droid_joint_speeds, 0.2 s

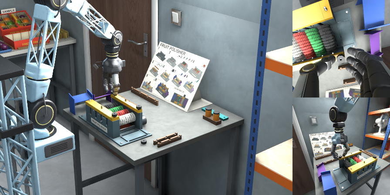R joints -5 9 9 122 -2 49 -55, 547 111 143, 0 0 -100, 35 94 0, 33, tips 0 -29 176, 30 26 178, 0 27 178, -30 26 178. Torso joints 387. Base. Camera -761 -1801 1104, 57 72 -40, 78 -62 0

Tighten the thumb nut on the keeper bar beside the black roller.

[0.16, 0.00, 0.19, 0.01, -0.04, -0.01, -1.53, 0.78, 0.000, 0.000, 0.000, 0.000, 0.000, 0.000, 0.000, 0.000, 0.000, 0.000, 0.000, 0.000, 0.000, 0.000, 0.000, 0.00]
